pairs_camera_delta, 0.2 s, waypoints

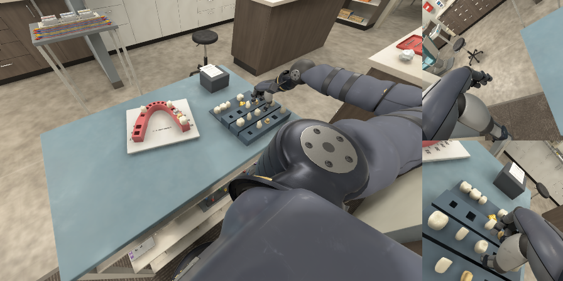R 202 -147 720, 0 62 79, -60 -63 49, 22, tips 15 21 124, 15 73 125, 6 43 74, -10 40 66, -21 39 59. L -470 162 193, 0 62 79, 78 49 -38, 96, tips 15 12 123, 21 -106 124, 4 -106 125, -13 -107 122, -28 -104 102. Base. Head -52 52. Camera 563, 0 -62 -79

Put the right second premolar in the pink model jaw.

R: position x=-1 y=+9 z=+11 grip=-5 thumb thumb_x=+0 thumb_y=+4 thumb_z=+0 index index_x=+0 index_y=-5 index_z=+0 middle middle_x=+0 middle_y=+0 middle_z=+0 ring ring_x=+0 ring_y=+0 ring_z=+0 little little_x=+0 little_y=+0 little_z=+0 | L: position x=+0 y=+0 z=+0 | base forward=+0 left=+0 turn_left=+0.0
